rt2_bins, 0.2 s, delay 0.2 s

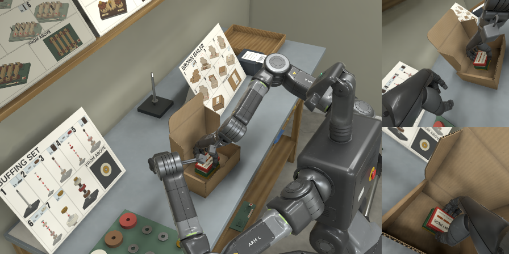R 464 86 55, 0 0 -100, 100 -2 0, 50, tips 16 13 124, 21 77 126, 4 78 126, -12 78 122, -27 73 109. L 469 301 158, 11 -9 -99, -77 62 -14, 18, tips 15 -24 125, 15 -70 126, 6 -44 74, -10 -40 66, -22 -39 60. Base. Camera -193 1035 1177, 47 -61 -64, -82 -58 -4

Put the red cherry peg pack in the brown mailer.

0 128 128 128 128 128 128 114 128 125 128 128 130 128 128 130 128 128 130 128 128 130 128 128 128 128 128 128 128 207 128 128 128 128 128 128 128 128 128 128 128 128 128 128 128 128 128 128
